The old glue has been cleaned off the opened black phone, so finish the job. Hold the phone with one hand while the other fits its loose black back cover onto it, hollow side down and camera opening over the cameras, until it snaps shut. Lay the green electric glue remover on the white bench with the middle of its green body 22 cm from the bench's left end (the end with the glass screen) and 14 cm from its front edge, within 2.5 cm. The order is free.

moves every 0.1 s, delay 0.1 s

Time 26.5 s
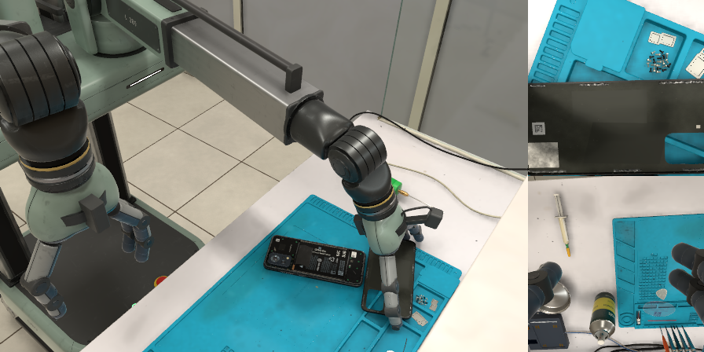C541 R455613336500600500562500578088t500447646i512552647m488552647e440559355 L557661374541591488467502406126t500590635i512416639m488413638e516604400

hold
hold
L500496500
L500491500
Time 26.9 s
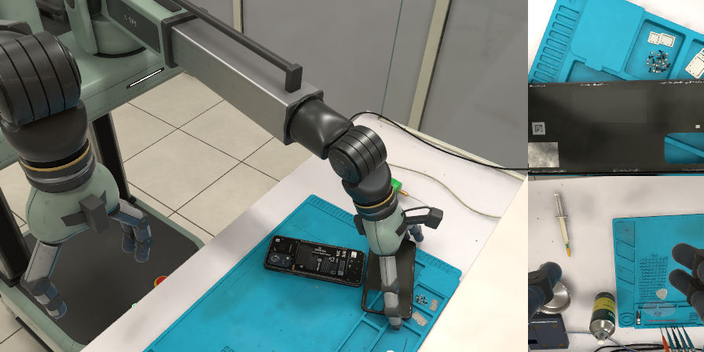C541 R455613336500600500562500578088t500447646i512552647m488552647e440559355 L557661374541591488467502406126t500590635i512416639m488413638e516604400

L500484500
L499478500t500498502
L496471503t500499501
L493467506
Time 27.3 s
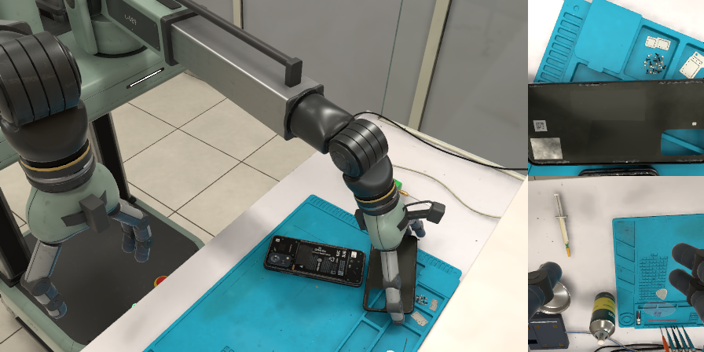C541 R455613336500600500562500578088t500447646i512552647m488552647e440559355 L557657374541591488467503406126t500589636i512416639m488413638e515601400

L493473506m500502502
hold
Lm500503502
Li500500501
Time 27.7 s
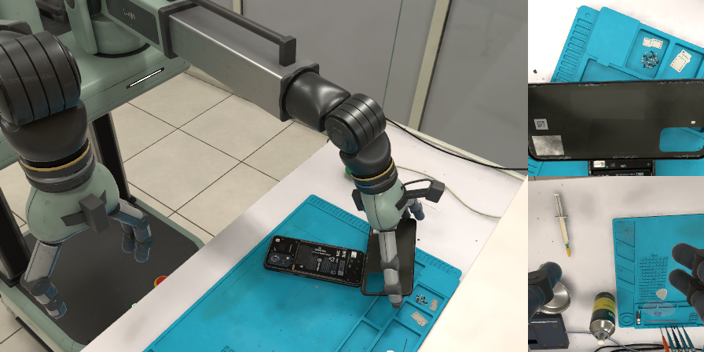C541 R455613336500600500562500578088t500447646i512552647m488552647e440559355 L555649375541591488467503406126t500589636i512416639m488413639e514594401

L500498500
Lt500498501i500501501m500503501
R502500502501500500500t500503500 L499498501498501500500t500498502
R513505511505503499500t500502500i500498500m500498500 L492492508490504500500
